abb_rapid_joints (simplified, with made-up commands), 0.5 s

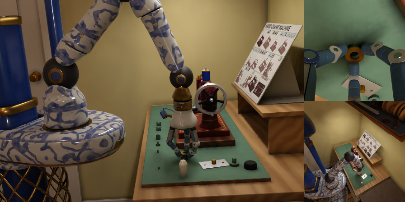R joints -20 36 0 122 3 22 -20, 414 138 37, -1 2 -100, 79 61 0, 25, tips 0 -20 146, 18 10 146, -17 10 146. Torso joints 519. Base. Camera 797 -922 482, -41 88 -23, 91 40 -7
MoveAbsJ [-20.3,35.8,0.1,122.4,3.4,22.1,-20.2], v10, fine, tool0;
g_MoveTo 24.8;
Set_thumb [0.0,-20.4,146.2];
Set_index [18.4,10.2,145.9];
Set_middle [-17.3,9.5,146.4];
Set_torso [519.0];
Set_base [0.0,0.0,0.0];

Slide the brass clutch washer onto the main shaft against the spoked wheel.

MoveAbsJ [15.8,43.7,27.4,109.2,24.4,44.2,-54.4], v300, fine, tool0;
g_MoveTo 10.4;
Set_thumb [0.0,-12.6,143.1];
Set_index [8.3,5.3,141.2];
Set_middle [-6.2,3.7,140.7];
Set_base [0.0,-0.1,0.0];
